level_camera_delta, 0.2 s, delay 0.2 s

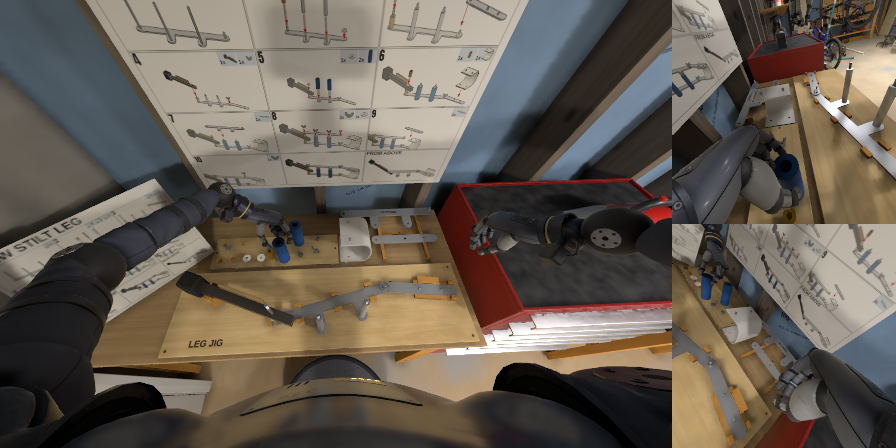R 348 472 277, -9 100 -1, -47 -3 88, 3, tips 15 38 125, 21 56 125, 4 56 125, -13 57 122, -28 58 109. L -186 623 381, 16 91 -39, -95 3 -31, 31, tips 15 -14 124, 15 -78 125, 6 -44 74, -10 -40 66, -21 -39 59. Base. Camera 722, 0 80 59, 100 0 0

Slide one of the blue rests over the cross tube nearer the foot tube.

R500500500500500500499t500500500m500500500r500500500l500500500 L500500500500500500491t500494500i500508500m500501499l500500500 B500500500
